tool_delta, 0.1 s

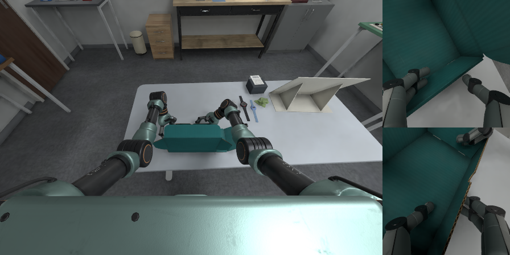R 59 713 452, -63 77 -10, -48 -29 83, 45, tips 0 -31 145, 12 31 147, -12 31 147. L -132 681 380, 16 89 -43, -54 -29 -79, 62, tips 0 39 145, 12 -38 147, -12 -43 146. Base. Head 0 57. Camera 741, 0 84 54, 100 0 0

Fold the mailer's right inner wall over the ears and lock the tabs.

R494497507499499498504t500495502i500498500m500501500 L501501497494500493507t500505500i500495500m500498501
